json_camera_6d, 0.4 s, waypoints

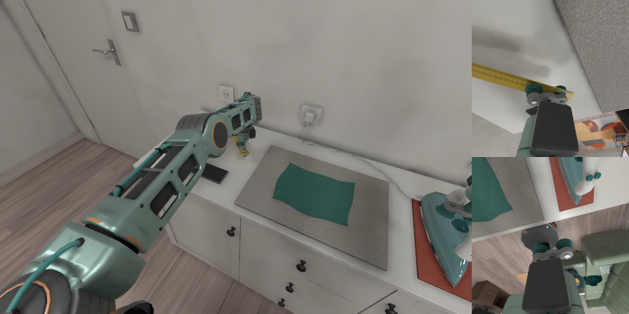R 465 124 454, 0 73 69, 89 32 -34, 40. L 27 -31 892, 0 72 70, 28 67 -69, 0. Camera 648, 0 -73 -68
{"right": {"position": [0.465, 0.124, 0.454], "rotation": [0.465, -0.608, 0.644, 0.885, 0.320, -0.338], "gripper": 0.040}, "left": {"position": [0.027, -0.031, 0.892], "rotation": [0.959, -0.196, 0.204, 0.283, 0.668, -0.688], "gripper": 0.000}}

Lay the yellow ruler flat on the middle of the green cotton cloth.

{"right": {"position": [0.465, 0.123, 0.457], "rotation": [0.465, -0.606, 0.645, 0.885, 0.319, -0.339], "gripper": 0.040}, "left": {"position": [0.027, -0.030, 0.895], "rotation": [0.959, -0.195, 0.204, 0.282, 0.662, -0.694], "gripper": 0.000}}
